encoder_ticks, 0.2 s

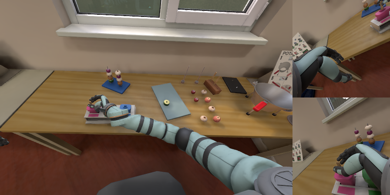R joints 48 8 -51 91 1 -49 137, 530 175 121, 23 92 -32, 97 -24 1, 17, tips 13 25 104, 18 54 105, 4 54 105. L joints -25 63 38 128 90 -77 45, 354 450 133, 3 -14 -99, -99 -11 -1, 45, tips 13 -10 104, 18 -68 105, 4 -68 105. Torso joints 204. Base. Head -12 40. Camera 165 -15 551, 62 -16 -76, -20 -98 4
2594,2134,1472,3080,2059,1494,3612,17,13,25,104,18,54,105,4,54,105,1759,2765,2479,3509,3073,1171,2565,45,13,-10,104,18,-68,105,4,-68,105,204,0,0,2048,1911,2504

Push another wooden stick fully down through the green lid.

2595,2150,1480,3114,2089,1470,3602,17,13,25,104,18,54,105,4,54,105,1759,2765,2479,3509,3073,1171,2565,45,13,-10,104,18,-68,105,4,-67,105,204,0,0,2048,1912,2504
